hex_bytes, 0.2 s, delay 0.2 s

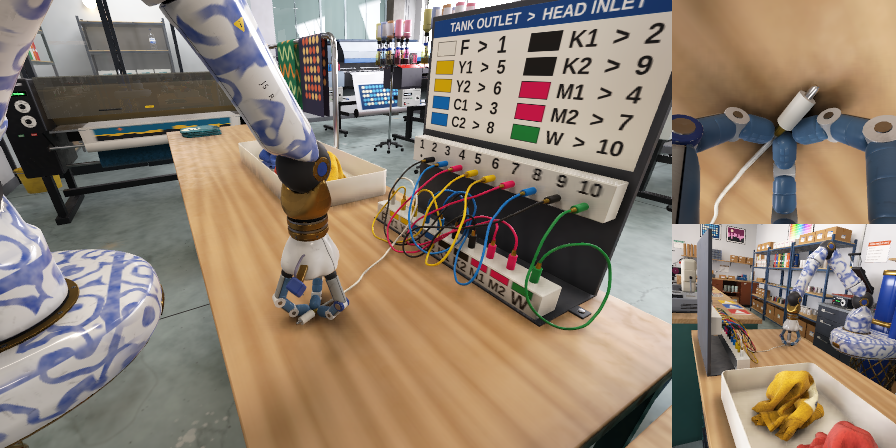R -46 371 432, 1 100 0, -79 0 61, 7, tips 0 -17 132, 14 8 132, -2 2 132. Base. Camera 1190, -1 44 90, 100 3 0

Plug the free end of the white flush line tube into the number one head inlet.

800800800800800800FFF80081C7F27D67E57DA81C7F27E4800800800
